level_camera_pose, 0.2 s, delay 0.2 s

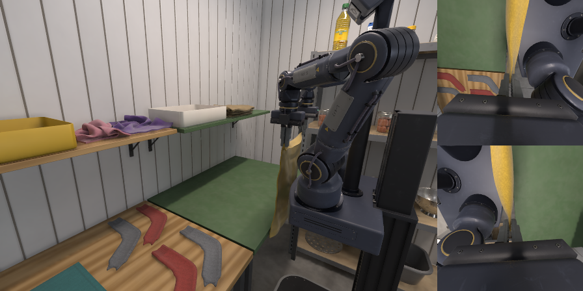R 394 199 967, 0 100 0, -81 -1 58, 5. L 251 199 759, 0 100 1, 81 0 -58, 4. Base. Camera 585, 0 27 96, 100 -1 0
R598550492500600500419499558005 L563550440500600501581500442004 B500500500

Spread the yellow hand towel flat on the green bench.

R590551497490599507419487557006 L554551446490599507581512443000
